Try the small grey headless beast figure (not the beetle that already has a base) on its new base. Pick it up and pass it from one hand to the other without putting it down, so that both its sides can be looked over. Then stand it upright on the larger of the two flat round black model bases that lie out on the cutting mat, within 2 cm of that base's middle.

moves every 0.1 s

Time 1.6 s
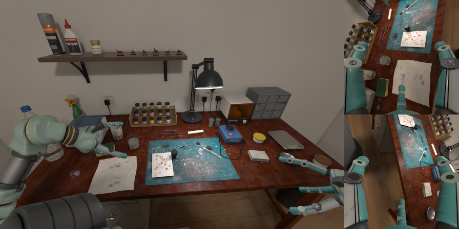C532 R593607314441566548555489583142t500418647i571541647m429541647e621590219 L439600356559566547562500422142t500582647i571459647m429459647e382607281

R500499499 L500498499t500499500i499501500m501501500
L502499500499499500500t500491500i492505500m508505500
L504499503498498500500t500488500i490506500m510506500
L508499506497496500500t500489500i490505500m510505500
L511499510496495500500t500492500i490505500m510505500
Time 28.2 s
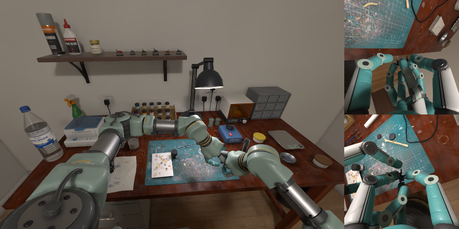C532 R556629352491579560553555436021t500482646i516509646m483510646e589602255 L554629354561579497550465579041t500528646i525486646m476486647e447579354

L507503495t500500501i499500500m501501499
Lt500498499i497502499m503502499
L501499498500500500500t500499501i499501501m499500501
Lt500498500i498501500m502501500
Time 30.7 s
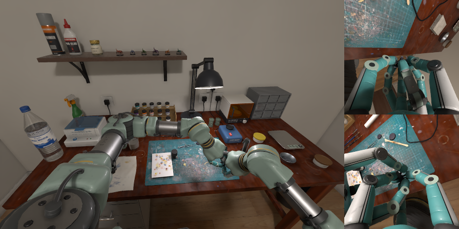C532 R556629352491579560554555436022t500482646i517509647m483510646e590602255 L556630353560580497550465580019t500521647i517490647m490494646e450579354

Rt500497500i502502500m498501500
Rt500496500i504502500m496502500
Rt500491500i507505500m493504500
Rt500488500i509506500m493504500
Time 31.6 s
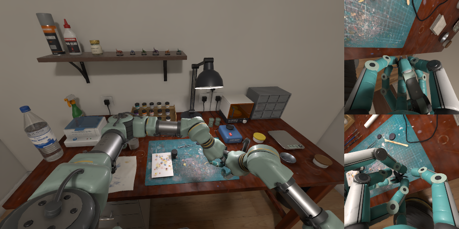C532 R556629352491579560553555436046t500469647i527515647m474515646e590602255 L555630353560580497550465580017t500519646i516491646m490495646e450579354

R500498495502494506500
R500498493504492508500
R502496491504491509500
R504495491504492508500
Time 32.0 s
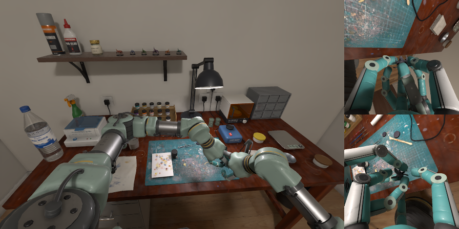C532 R556629351481576562554561442046t500469647i527515647m474515646e592604252 L556630353560580497550465580017t500519646i516491646m490495646e450579354

R511493490
R519489488502500502500e512501487
R528486482e517498484 Li495502498m503500500
R531483474500503499500
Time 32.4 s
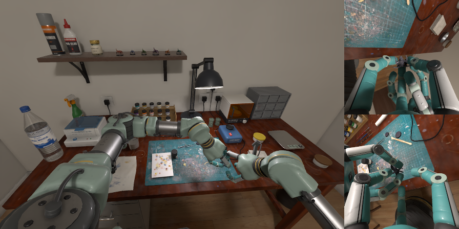C532 R561626347476574563553564445046t500469647i527515647m474515646e596605247 L555630353560580497550465580017t500519646i516491646m490495646e449579354

R530484470
R523487471499502499500
R515491478
R507495487 L500499499
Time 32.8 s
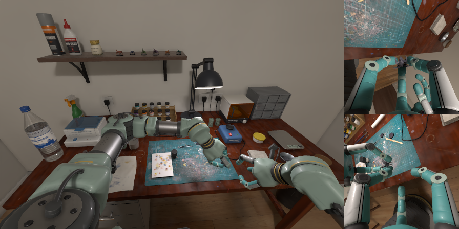C532 R569622339478575563552563443046t500469647i527515647m474515646e604603240 L555630353560580497550465580017t500519646i516490646m490495647e449580354

hold
hold
hold
L500499501499498500500
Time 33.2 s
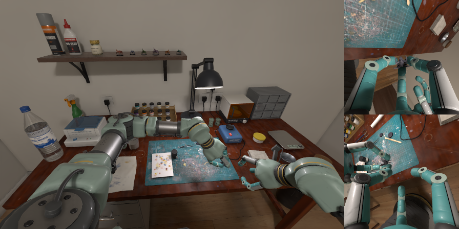C532 R570622337478575563552563443046t500469647i527515647m474515646e605602238 L555630354560580497550465580017t500519646i516490646m490495647e449580354

L500499503498495499500
L500500507496491499500i496503498m504500498
L499500509495488498500
L499501513494485497500
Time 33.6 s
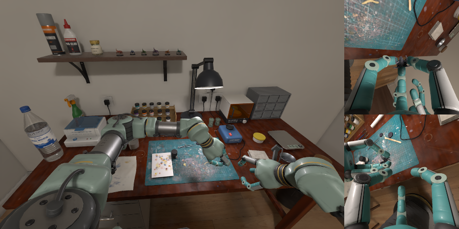C532 R570622337478575563552563443046t500469647i527515647m474515646e605602239 L555630356561579499543468584016t500519646i516491646m491495646e449581354

L498501515493483496500
L499502518492481496500
L498503518490480496500
L499502519490479496500
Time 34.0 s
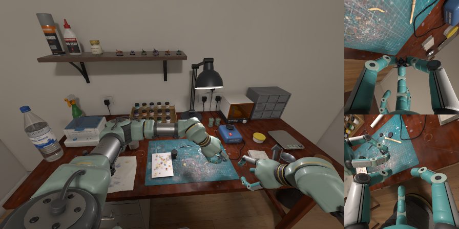C532 R570622338478575563552563443046t500469647i527515647m474515646e605602239 L555631362564577505523475594016t500519646i516491646m491495646e447583353

L499503519490478496500
L499502519491478496500
L499503519491478496500
L499502519491478496500
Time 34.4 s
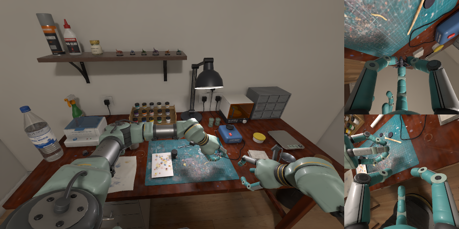C532 R570622337478575563552563443046t500469647i527515647m474515646e605602239 L555633370565575513495487599016t500519646i516491646m491495646e446587352

L499503520491478496500
L499503520490478496500
L498504520490478496500
L499504520490478496500
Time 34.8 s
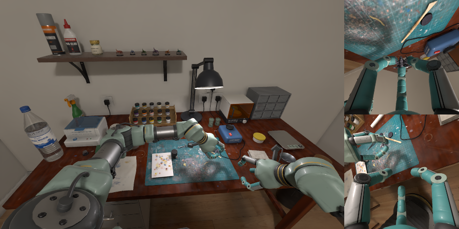C532 R570622337478575563552563443046t500469647i527515647m474515646e605602239 L554634377564574521470499595016t500519646i516491646m491495646e447590351

L499504520491479496500
L499504520491479496500e509507498
L499504520491478496500e510505499
L499505520491478496500e511507498
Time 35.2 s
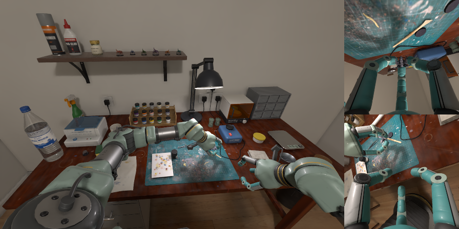C532 R570622337478575563552563443046t500469647i527515647m474515646e605602239 L554636384561574528448510585016t500519646i516491646m491495646e449593350

L499505520491478496500e513508498
L499505521491478496500
L499505522491478496500
L499505522491478496500
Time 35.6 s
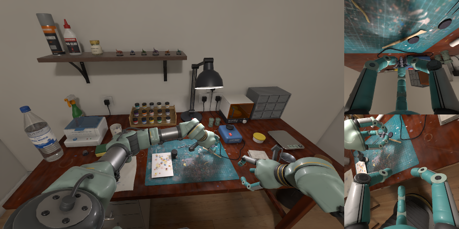C532 R570622337478575563552563443046t500469647i527515647m474515646e605603238 L554639392557574535430522568016t500519646i516491646m491495646e453595349

L499507521490479496500
L499506520491480496500
L499507519492481497500
L499505517493483497500
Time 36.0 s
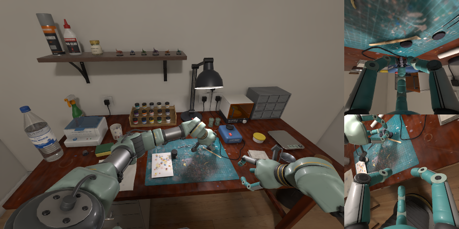C532 R570622337478575563552563443046t500469647i527515647m474515646e605602238 L553641399551576540418531548016t500519646i516491646m491495646e457597348

L500504513494486498500
L500503510496489498500
L500501507497492498500
hold
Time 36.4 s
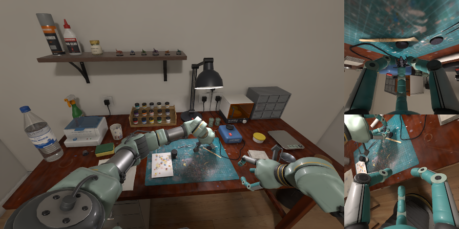C532 R570622337478575563552563443046t500469647i527515647m474515646e605602238 L553643403548577542413535535016t500519646i516491646m491495646e461598348

L499499501
hold
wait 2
L500503498499500500500
L500508497498500500500
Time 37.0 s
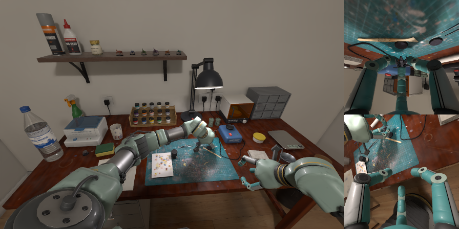C532 R570622337478575563552563443046t500469647i527515647m474515646e605602238 L553643403548577542413536534016t500519646i516491646m491495646e461598348

L500511497
L500511497
L500508498499500500500
L499506498
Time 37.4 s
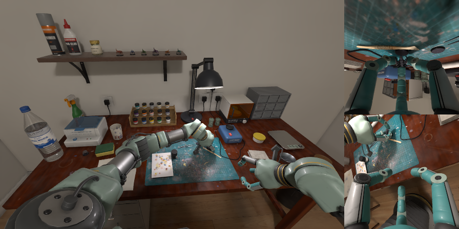C532 R570622337478575563552563443046t500469647i527515647m474515646e605602238 L553648403548578540413536534016t500519646i516491646m491495646e462600347

L500503498
L500503498
L500501499
hold
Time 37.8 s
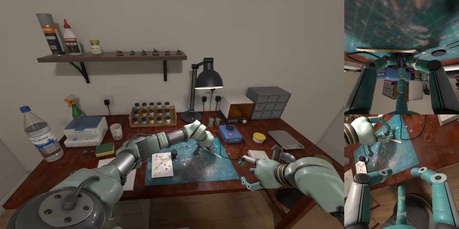C532 R570622337478575563552563443046t500469647i527515647m474515646e605602238 L553649403548578540413536533016t500519646i516491646m491495646e462601346

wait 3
L499499499
hold
Lt500499500i496502498m502500499
Li499501500m501500500
Lt500501500i501500500m499500500
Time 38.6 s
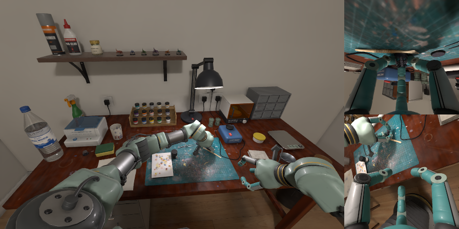C532 R570622337478575563552563443046t500469647i527515647m474515646e605602238 L553649403548578540413536533017t500520646i516490647m491495646e462601346

Lt500502500i502499500m498499500
Lt500504500i503498500m497498500
Lt500504500i504498500m496497500
Lt500504500i505497500m489494500
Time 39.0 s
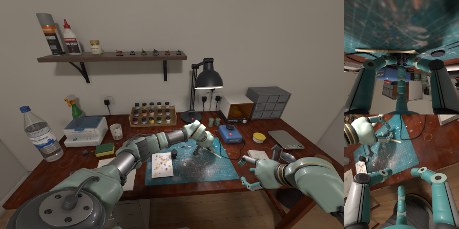C532 R570622337478575563552563443046t500469647i527515647m474515646e605602239 L553649403548578540413536533025t500524646i519489646m487493646e462601346

Lt500502500i505497500m490494500
hold
Li501500500
Lt500505500i503499500m495497500
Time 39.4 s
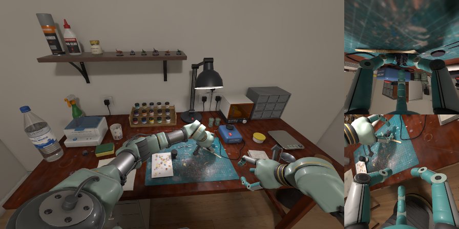C532 R570622337478575563552563443046t500469647i527515647m474515646e605602239 L553649403548578540413536533035t500525646i523487646m478488646e462601346

L501495499t500507500
L502492500i503498500
L502490500t500506501
L502488500t500501500
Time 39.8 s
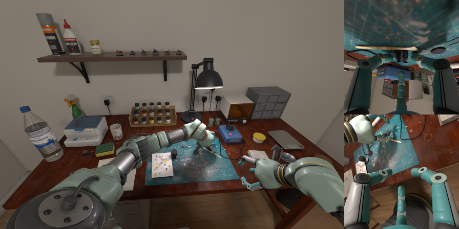C532 R570622337478575563552563443046t500469647i527515647m474515646e605602238 L553648403548578540413536533045t500532646i526485647m475485646e462600346

L502482499t500499500
L500475498t500498500
L491467491
L481463483
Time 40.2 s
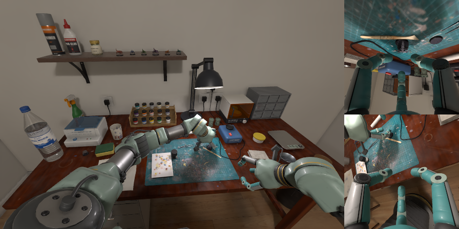C532 R570622337478575563552563443046t500469647i527515647m474515646e605602238 L552640402548578540413536533044t500530646i526485647m474485646e461597348

L471464475e464483507
L468469472
L471477474
L478484479
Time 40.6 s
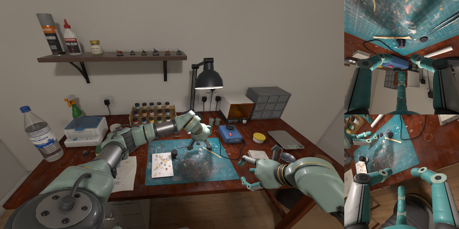C532 R570622337478575563552563443046t500469647i527515647m474515646e605603239 L544631395548578540413536533044t500530646i526485647m474485646e449592350

L487491487
hold
hold
hold
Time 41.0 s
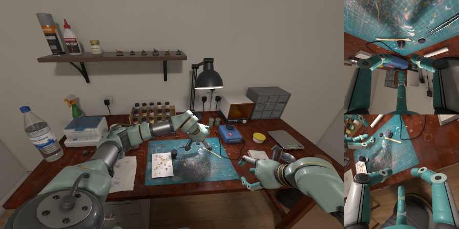C532 R570622337478575563552563443046t500469647i527515647m474515646e605603238 L540629392548578540413536533044t500530646i526485647m474485646e445591350

hold
hold
hold
hold
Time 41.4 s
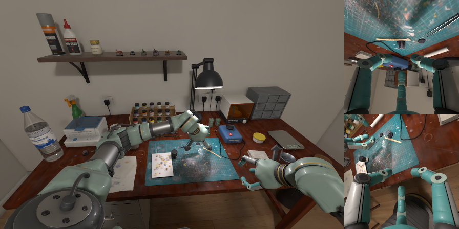C532 R570622337478575563552563443046t500469647i527515647m474515646e605603238 L540629392548578540413536533044t500530646i526485647m474485646e445591350

hold
hold
hold
hold
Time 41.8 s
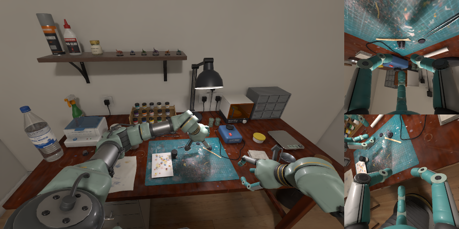C532 R570622337478575563552563443046t500469647i527515647m474515646e605603238 L540629392548578540413536533044t500530646i526485647m474485646e445591350

done
